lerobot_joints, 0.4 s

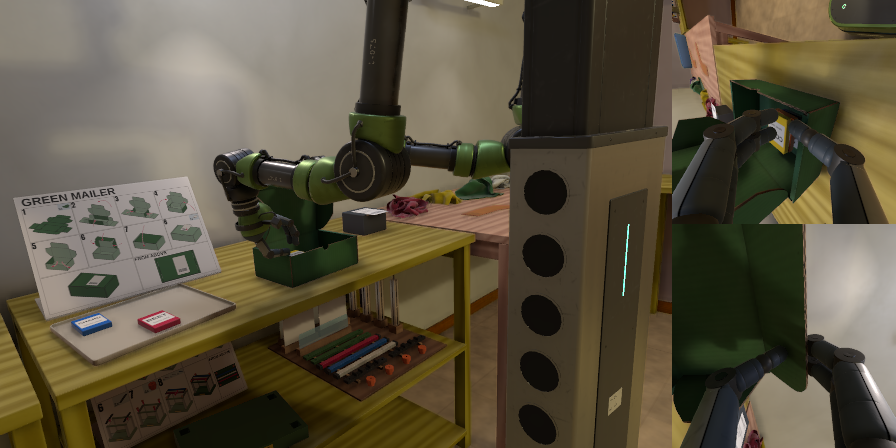R joints -44 0 99 -32 -56 42, 577 78 255, 99 16 4, -4 -1 100, 0, tips 0 -5 139, 12 13 145, -12 12 145. L joints 18 1 96 8 -97 -98, 468 221 103, 12 -73 -67, -9 66 -74, 12, tips 0 14 145, 12 -15 147, -12 -15 147. Torso joints 754. Base. Camera -451 712 373, 80 -56 -21, -58 -81 -7
{"right_j1.pos": -43.6, "right_j2.pos": -0.1, "right_j3.pos": 98.9, "right_j4.pos": -32.1, "right_j5.pos": -56.5, "right_j6.pos": 41.9, "right_grip.pos": 0, "right_thumb_x.pos": 0.0, "right_thumb_y.pos": -5.1, "right_thumb_z.pos": 139.5, "right_index_x.pos": 11.5, "right_index_y.pos": 12.5, "right_index_z.pos": 144.7, "right_middle_x.pos": -11.5, "right_middle_y.pos": 12.3, "right_middle_z.pos": 144.9, "left_j1.pos": 17.7, "left_j2.pos": 1.0, "left_j3.pos": 95.7, "left_j4.pos": 8.0, "left_j5.pos": -97.3, "left_j6.pos": -98.3, "left_grip.pos": 9, "left_thumb_x.pos": 0.0, "left_thumb_y.pos": 13.8, "left_thumb_z.pos": 145.1, "left_index_x.pos": 11.5, "left_index_y.pos": -14.7, "left_index_z.pos": 146.8, "left_middle_x.pos": -11.5, "left_middle_y.pos": -15.0, "left_middle_z.pos": 146.9, "t1.pos": 754.5, "forward.pos": 0.0, "left.pos": 0.0, "turn_left.pos": 0.0}

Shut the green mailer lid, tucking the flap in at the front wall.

{"right_j1.pos": -43.4, "right_j2.pos": 0.5, "right_j3.pos": 91.1, "right_j4.pos": -34.9, "right_j5.pos": -50.5, "right_j6.pos": 46.5, "right_grip.pos": 0, "right_thumb_x.pos": 0.0, "right_thumb_y.pos": 1.0, "right_thumb_z.pos": 138.2, "right_index_x.pos": 11.5, "right_index_y.pos": -2.5, "right_index_z.pos": 138.7, "right_middle_x.pos": -11.5, "right_middle_y.pos": -3.8, "right_middle_z.pos": 138.7, "left_j1.pos": 17.8, "left_j2.pos": 1.0, "left_j3.pos": 94.3, "left_j4.pos": 7.9, "left_j5.pos": -96.5, "left_j6.pos": -98.3, "left_grip.pos": 36, "left_thumb_x.pos": 0.0, "left_thumb_y.pos": 48.1, "left_thumb_z.pos": 149.7, "left_index_x.pos": 11.5, "left_index_y.pos": -14.2, "left_index_z.pos": 146.1, "left_middle_x.pos": -11.5, "left_middle_y.pos": -14.6, "left_middle_z.pos": 146.2, "t1.pos": 753.2, "forward.pos": -0.1, "left.pos": 0.0, "turn_left.pos": 0.0}
